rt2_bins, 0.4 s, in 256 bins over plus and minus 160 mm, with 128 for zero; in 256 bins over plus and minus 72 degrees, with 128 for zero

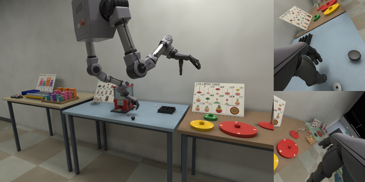R 480 -354 434, 5 -39 -92, 70 -64 31, 96, tips 15 -12 123, 26 105 124, 5 106 125, -16 106 122, -40 102 103. L 384 182 70, 0 0 -100, -81 58 0, 38, tips 15 -20 124, 23 -73 125, 5 -74 126, -11 -40 66, -27 -38 59. Base. Camera -421 -1020 524, 57 80 -20, 81 -58 -4

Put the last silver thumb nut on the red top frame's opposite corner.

0 128 128 128 128 128 128 0 128 128 128 128 128 128 128 128 128 128 128 128 128 128 128 128 128 128 128 128 128 153 128 128 128 128 128 128 128 128 128 128 128 128 128 128 128 139 78 149
